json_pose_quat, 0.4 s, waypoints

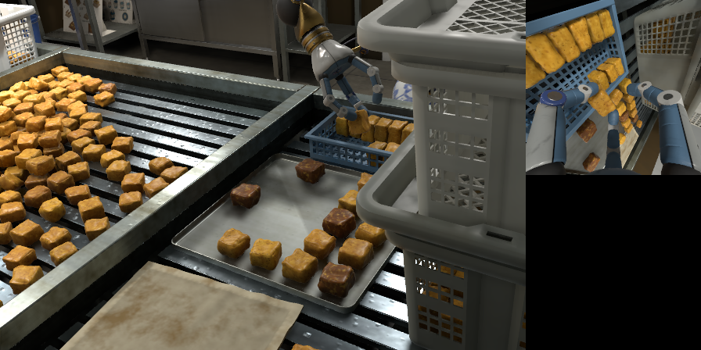R 442 -34 111, 22 71 -67, 71 35 61, 47, tips 0 -33 146, 26 15 145, -27 16 146. Base. Camera 1372 419 590, -68 -52 -51, -56 82 -10
{"arm": {"position": [0.442, -0.034, 0.111], "rotation": [0.061, -0.402, -0.820, -0.404], "gripper": 0.047, "thumb": [0.000, -0.033, 0.146], "index": [0.026, 0.015, 0.145], "middle": [-0.027, 0.016, 0.146]}, "base": [0.000, 0.000, 0.000]}

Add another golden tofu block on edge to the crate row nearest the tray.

{"arm": {"position": [0.442, -0.019, 0.087], "rotation": [-0.022, -0.449, -0.848, -0.280], "gripper": 0.044, "thumb": [0.000, -0.031, 0.146], "middle": [-0.025, 0.013, 0.145]}}
